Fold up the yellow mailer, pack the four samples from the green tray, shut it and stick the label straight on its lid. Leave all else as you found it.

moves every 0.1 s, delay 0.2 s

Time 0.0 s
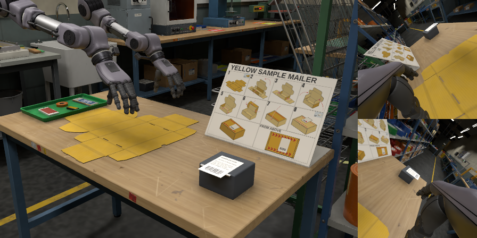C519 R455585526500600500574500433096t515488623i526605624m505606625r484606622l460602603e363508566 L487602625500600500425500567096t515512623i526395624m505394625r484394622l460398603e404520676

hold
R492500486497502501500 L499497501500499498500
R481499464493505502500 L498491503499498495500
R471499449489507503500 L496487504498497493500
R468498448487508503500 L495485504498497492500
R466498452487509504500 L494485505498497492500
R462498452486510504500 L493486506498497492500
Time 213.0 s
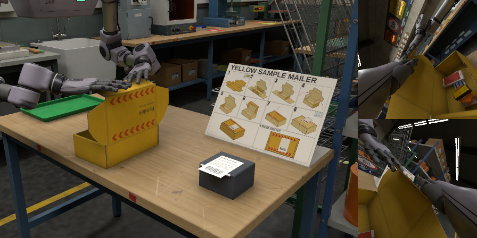C519 R443586522556583501583444507029t556604574i530643597m505653602r480645598l456622585e332571562 L466591571521584450527544585032t555397575i530356595m505342595r480355598l456378585e423565682

Lm500513515
R500502500 L498504502i500497497m500514516
R499506501t501500501 L496507505m500514516
R499510502t500501501 L494509510m500515517
R499513502 L492508516i500497496m500517519
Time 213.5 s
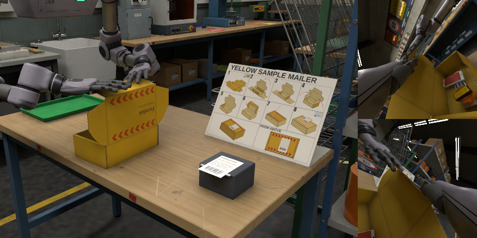C519 R443587522556583501583444507029t555604574i530643597m505653602r480645598l456622585e332571562 L465591571521584449527545585032t555397575i530356596m505342596r480355598l456378585e423565682

R499514502t501500500 L497501523i500497496m500518520
R499515502 L510487530i500497495m500519521
R499516502t502499500 L524477534503502500500i500495494m500520521
R500515502t499500500 L537475529505504499500i501491490m500518517
R500510500t501500500 L544479522508507497500i500498498m500497497
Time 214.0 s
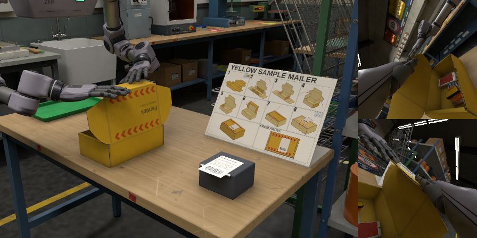C519 R442592523556583501583444506029t556604574i530643597m505653602r480645598l456622585e333572565 L466590582521585451528543586026t555397575i530360600m505351607r480355597l456378585e427559694

R500509500t500500501 L549481517511509496500i500502502m500488488
Rt499500501 L550486514513510495500m500486486
L550493512513511494500i500502502
Rt499500501 L551502509514512493500m500496496
Rt501499501 L551511506515512493500
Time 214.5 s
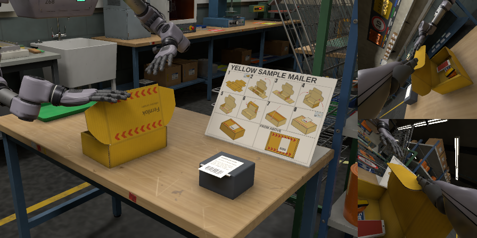C519 R442595523557582502582443506029t556604574i530643597m505653602r480645598l456622585e333572566 L491580593520591464544525587029t555396575i530356596m505349605r480355598l456378585e469536706

L546519501516512493500
R500506499t500499501 L537525497516513493500m500500499
Rt501499501 L523531493515512494500m500499498
Rt500500501 L504535490514510494500m500500499
L492532490511508496500
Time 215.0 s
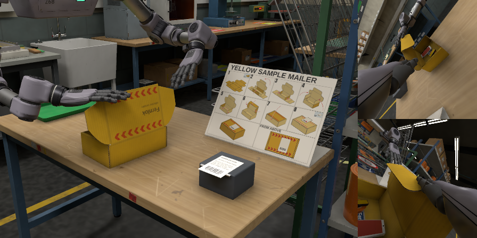C519 R442595523557582502582443506030t556604575i530643597m505653602r480645598l456622585e333572566 L515589595526595483564496576030t555396575i530357597m505347602r480355598l456378585e479546688

L492517495505504498500
L495506498
Ri500499501 L497501499m500496496
R500505500t501500500
R500505500499500502500 L502500502
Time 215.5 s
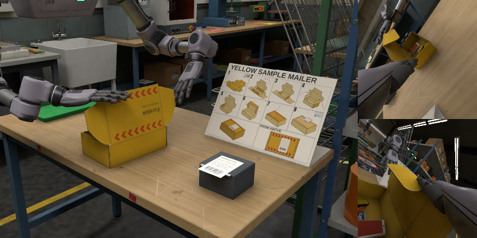C519 R442595523557582502582443506030t556604575i530644596m505653602r480645598l456622585e333572566 L514599592530595492571483569029t555396575i530357597m505347602r480355598l456378585e475556674

R499505501500500503500 L509501508500498500500m500500501
R499504501502500505500 L513501510500497500500
R500504501505500506500t501499500 L512500505500497500500
R501503499506499508500t501499500 L509500498m500499499
R503503497507499509500 L508500495500498500500
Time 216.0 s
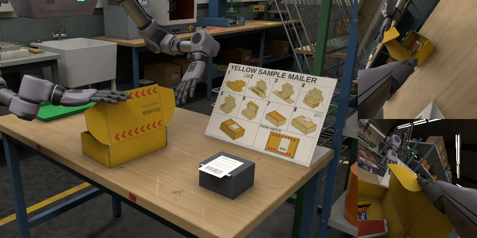C519 R441595524554584505584446505029t556604574i530643597m505653602r480645598l456622585e333572565 L518599595530595493569483571030t555396575i530357597m505346602r480355598l456378585e476555676

R505503496507499508500t500500501 L508500495500498500500m500499498
R506504495506499507500t502499501 L507500495500498500500
R505505495505500507500t501499501 L505500494500498500500
R505505495503500506500t499500500 L503499492500498500500m500499498
R504506496502500505500 L501499490m500499498
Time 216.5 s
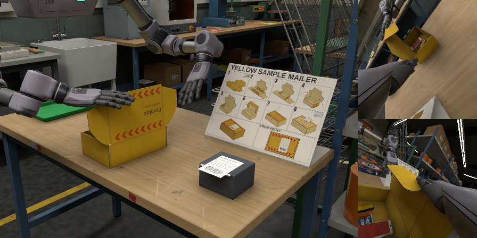C519 R443594522545587518589454499030t557603574i530643597m505653602r480645598l456622585e336572558 L522599592530595494566484573029t555396575i530357597m505347603r480355598l456378585e478555672

L498500489m500498497
L497500491
Lm500497496
Rt498500501 L499500500
hold
